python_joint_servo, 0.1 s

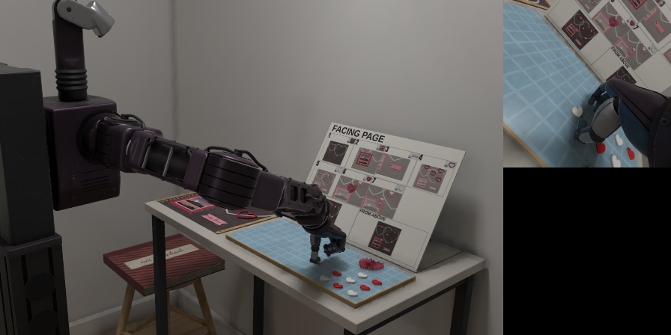R joints 79 91 -102 106 70 -31 20, 429 -416 21, 2 0 -100, 100 8 2, 18, tips 14 18 91, 14 61 91, 5 37 62, -8 33 56, -18 33 50. Torso joints 597. Base. Camera -481 -1122 564, 67 69 -27, 72 -69 1
arm.servo_j([1.385, 1.593, -1.779, 1.845, 1.229, -0.547, 0.348])
arm.gripper.move(0.018)
arm.move_thumb(0.014, 0.018, 0.091)
arm.move_index(0.014, 0.061, 0.091)
arm.move_middle(0.005, 0.037, 0.062)
arm.move_ring(-0.008, 0.033, 0.056)
arm.move_little(-0.018, 0.033, 0.050)
torso.move(0.597)
base.move(0.000, 0.000, 0.000)

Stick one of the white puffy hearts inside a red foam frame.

arm.servo_j([1.366, 1.583, -1.792, 1.854, 1.166, -0.528, 0.418])
arm.move_thumb(0.014, 0.017, 0.091)
arm.move_middle(0.005, 0.037, 0.063)
